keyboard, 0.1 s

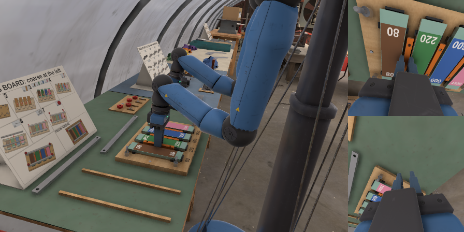R 38 436 1236, -2 100 1, 85 1 52, 22. L -15 486 902, 1 100 0, 24 0 97, 13. Base. Camera 530, 3 38 92, 100 -9 0

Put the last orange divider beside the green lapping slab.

R> x1 L> z15
